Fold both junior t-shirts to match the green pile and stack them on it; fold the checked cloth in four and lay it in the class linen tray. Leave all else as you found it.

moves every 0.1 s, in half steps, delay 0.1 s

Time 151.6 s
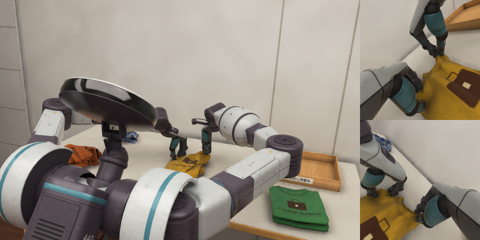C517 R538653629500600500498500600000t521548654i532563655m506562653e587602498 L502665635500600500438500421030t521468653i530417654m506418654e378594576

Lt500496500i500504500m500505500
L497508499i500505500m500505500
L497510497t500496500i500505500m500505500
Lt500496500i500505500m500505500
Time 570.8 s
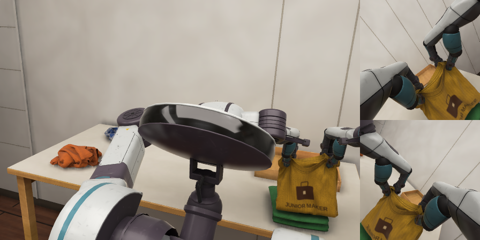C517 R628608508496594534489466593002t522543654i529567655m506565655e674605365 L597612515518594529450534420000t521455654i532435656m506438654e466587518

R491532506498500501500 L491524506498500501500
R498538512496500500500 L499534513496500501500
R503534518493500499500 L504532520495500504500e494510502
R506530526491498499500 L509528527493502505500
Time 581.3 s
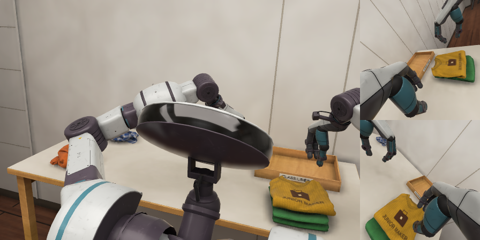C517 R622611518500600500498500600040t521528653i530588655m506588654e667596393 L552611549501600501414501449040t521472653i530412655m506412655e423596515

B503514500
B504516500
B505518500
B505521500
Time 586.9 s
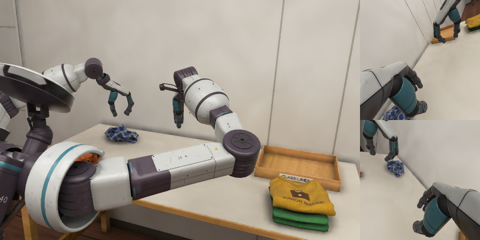C517 R501611612500600500493500600040t521528653i530588655m506588654e549596489 L429611645501600501412501453040t521472653i530412655m506412655e302597609

R448508515500478500500 L430502524500518500500e452508483
R445510513500478500500 L430502524500518500500
R447510513500478500500 L429504522498518501500
R445514513499476503500 L430508519498520501500
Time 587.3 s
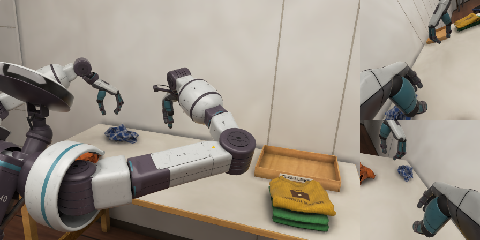C517 R490613615501600500478500597040t521528653i530588655m506588654e546597495 L414611650501600501406501465040t521472653i530412655m506412655e292600605

R446514515499476503500e489506530 L431506517498520501500
R445514513500476500500e487502531 L432506514499518503500e463506483
R446514511500478500500e487506531 L436504513501518502500e467502483
R444514510501476502500 L437502510500520500500e470504484
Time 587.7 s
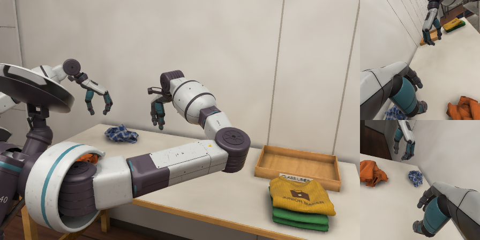C517 R478616618500600500460500592040t521528653i530588655m506588654e544599502 L399613654500600500402500479040t521472653i530412655m506412655e283604601

R445518509501476502500 L437508510498520501500
R444518512501476502500 L439510509498520501500
R446518511501476502500 L438514506499520498500
R444520510503476503500 L438514501500520496500
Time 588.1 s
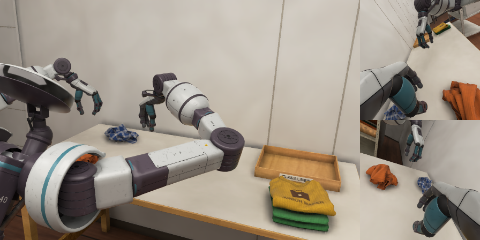C517 R465620620500600501445499583040t521528653i530588655m506588654e540602509 L385614655501600500400501494040t521472653i530412655m506412655e276605597

R445522507506476504500e486520525 L436516496498520494500
R445526507507474506500e489524520 L439520492498520494500
R447526506506474509500 L438524490499522492500
R445530507506474509500 L437526489498522490500
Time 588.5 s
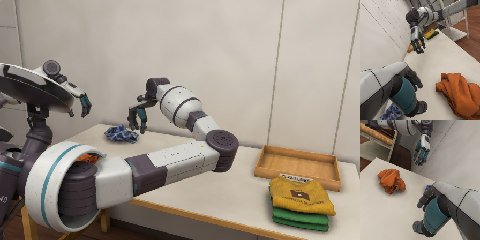C517 R453624622497600504430495571040t521528653i530588655m506588654e537606515 L372618655505600500401505509040t521472653i530412655m506412655e268609592

R445530507506474509500 L439526488496520491500
R448528504506476509500 L443526486494520491500e467508472
R456524503506480509500 L451524485494518491500
R467518503506484509500 L462518487497514493500
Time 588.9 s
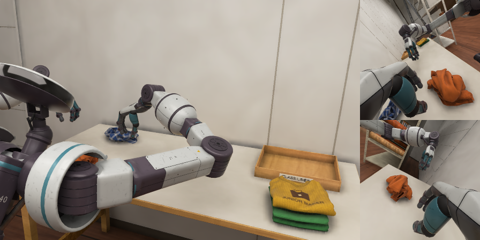C517 R441630623490599507418488556040t521528653i530588655m506588654e533614521 L359623652513599497404513525040t521472653i530412655m506412655e260612586

R477514503502488506500 L475512491499510496500
R490508502501494504500 L488506496
L497502499498502501500
hold
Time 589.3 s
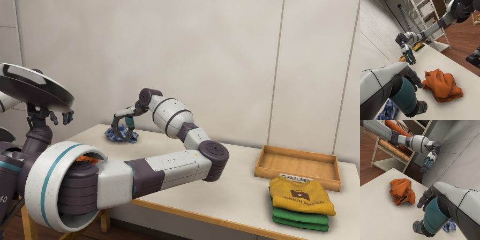C517 R435633624485598509414483548040t521528653i530588655m506588654e531619523 L353626649517598495407517532040t521472653i530412655m506412655e257613582

hold
R490500497499506498500t500503500i500499500m500499500 L504500505
R480500497499512498500m500499500e501482502 L508500510500498500500
R469500497499518498500t500508499i500497500m500498500 L512500513500496500500
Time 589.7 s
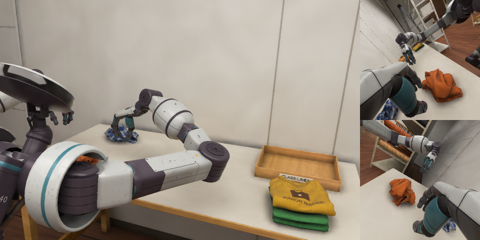C517 R434634623485598509415483550039t521528653i530588655m506588654e531619523 L353626650516598494407517532040t521472653i530412655m506412655e258613583

R464500495497524497500t500501500m500498500 L515500516500496500500
R459498495499526496500t500504499m500499500 L517500517500496500500
R459498495499528496500t500497500m500499500 L518500519500496500500
R460498497497528497500t500498500 L518500519500496500500
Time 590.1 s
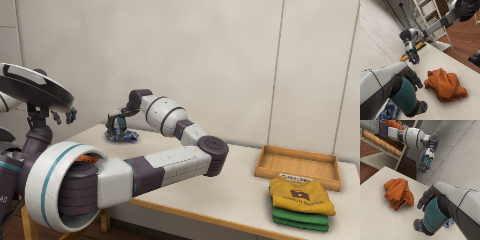C517 R427634623489599509424486563032t521533653i530585655m506586654e530614524 L356626653516598494406517530040t521472653i530412655m506412655e260614586

R462500498497528497500 L519500516502494499500
R464500497499528496500e486468519 L519500514502494499500
R466500496499528496500e482468520 L517498515500496500500e510494509
R469498497497528497500e479472523 L517500515500494500500
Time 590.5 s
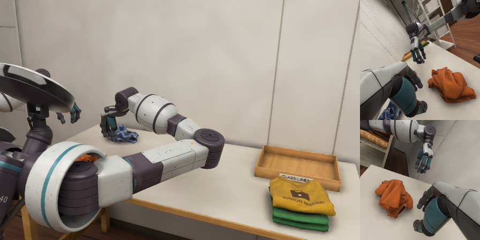C517 R419634622493599508439489578033t521531653i530585654m506586654e527608529 L360626657517598495405518526040t521472653i530412655m506412655e264614588

R472502500495526498500 L519500514
R472506500497526497500 L518504512500494500500
R474512500497528497500 L518504512500494500500
R474518500495528498500 L518504512502494499500
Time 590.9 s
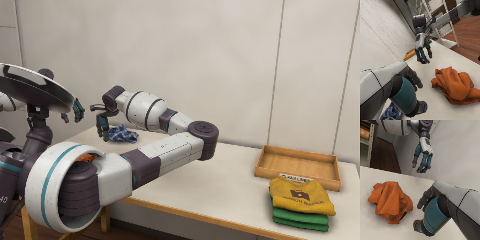C517 R413634621497600506456493590033t521531653i530585654m506586654e522603534 L364626660517598495404517522040t521472653i530412655m506412655e266614590

R477522501495528498500 L520506511502494499500
R479526502495526498500 L519508510500494500500
R481526501495524498500e473490524 L516508509500494500500
R486520502497520497500 L512506508
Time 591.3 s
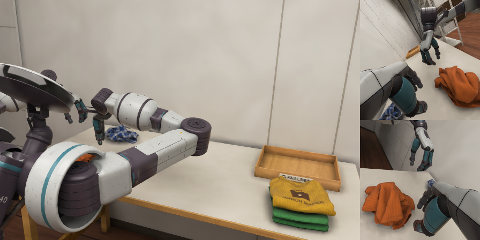C517 R408639621499600502476498597033t521531653i530585654m506586654e516602540 L368628662517598496403517518040t521472653i530412655m506412655e268614592

R489512500497514497500 L508504503502496499500
R496508500 L504502500
hold
hold
